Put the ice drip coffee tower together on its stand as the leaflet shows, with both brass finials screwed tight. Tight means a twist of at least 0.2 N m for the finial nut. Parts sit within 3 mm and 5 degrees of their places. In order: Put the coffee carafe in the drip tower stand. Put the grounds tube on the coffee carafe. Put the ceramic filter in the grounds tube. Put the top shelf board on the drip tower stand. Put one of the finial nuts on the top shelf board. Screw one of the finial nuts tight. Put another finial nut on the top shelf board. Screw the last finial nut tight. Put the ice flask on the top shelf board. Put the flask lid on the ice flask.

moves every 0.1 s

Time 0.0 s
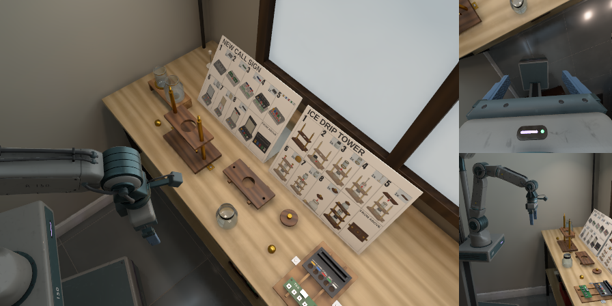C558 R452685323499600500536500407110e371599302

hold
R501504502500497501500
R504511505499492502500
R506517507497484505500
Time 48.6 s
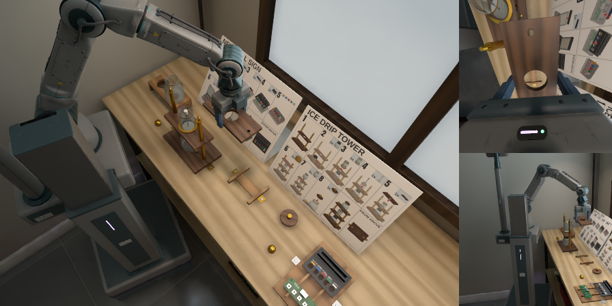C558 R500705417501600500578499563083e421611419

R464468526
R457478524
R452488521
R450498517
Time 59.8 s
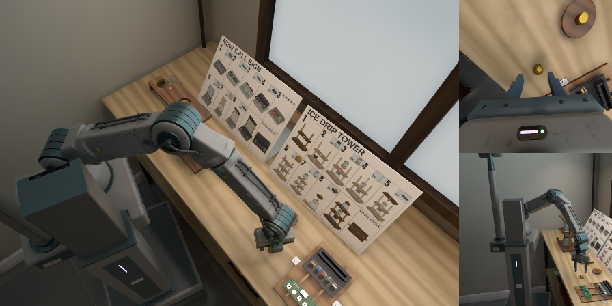C558 R531761329500600500599500515050e471648363

hold
R503507501
R505514502
R504519502
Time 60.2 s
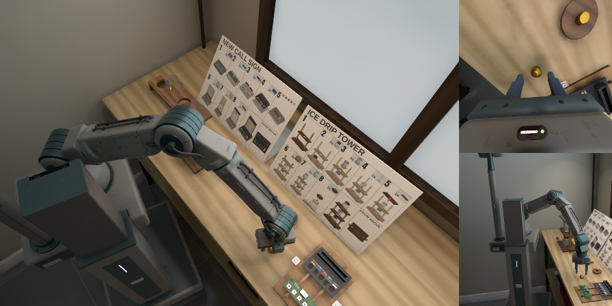C558 R533765329500600500599500515050e472650362

R502519501
R500516500
R500512500
R500506500
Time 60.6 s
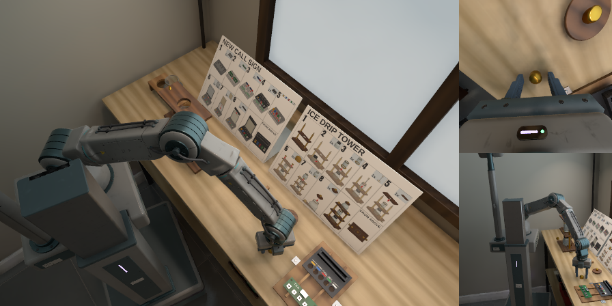C558 R533771329500600500599500515050e474655362

R500502500
hold
R500500500500500500470
hold
hold
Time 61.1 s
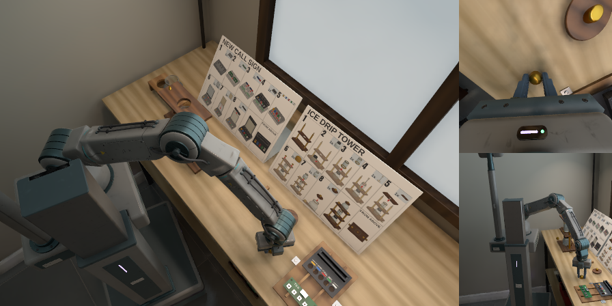C558 R533771329500600500599500515026e474655362

hold
R500495501
R499486502500500500494
R495476507
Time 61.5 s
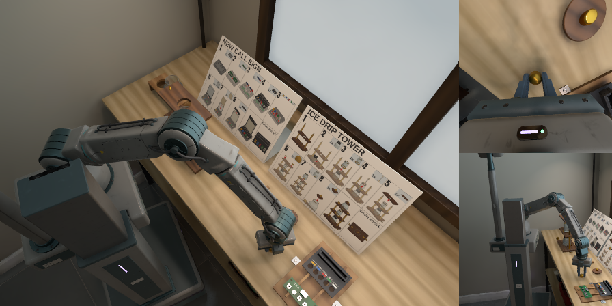C558 R533767330500600500599500515025e473653362

R488468516500502500500
R482464526500503500500
R478462533500504500500
R476463536500506501500
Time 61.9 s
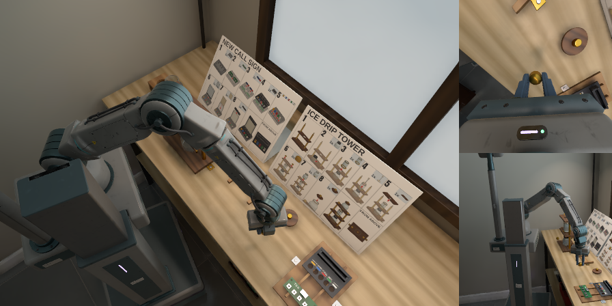C558 R525752341501600500600499510025e466638370

R474465537500506501500e474465531
R473466538500506501500
R473467539500507501500
R473468539500507501500
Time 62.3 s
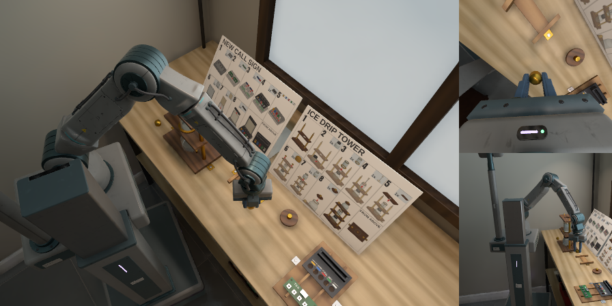C558 R514738357500600500600500500025e454624382

R473469539500507501500
R473469540500507500500
R473469541500506500500
R472470540500506501500
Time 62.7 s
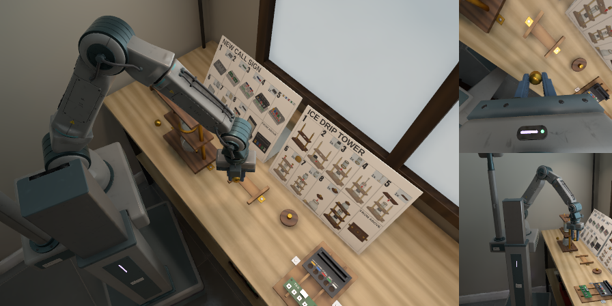C558 R503725374501600500600499491025e438612390

R472470540501507501500
R473468539501507500500
R474467538500507500500
R474466538500507501500
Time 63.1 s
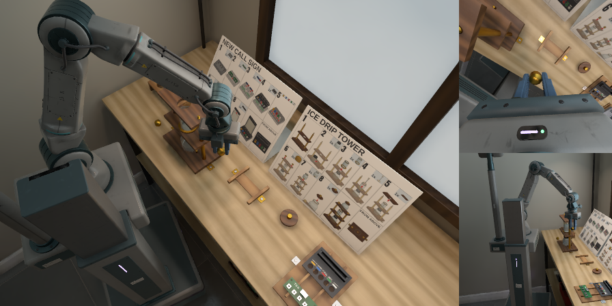C558 R492712390501600500598499480025e421604392

R474466538500507501500
R474467537500507501500
R474469537500506500500
R477473535501506500500
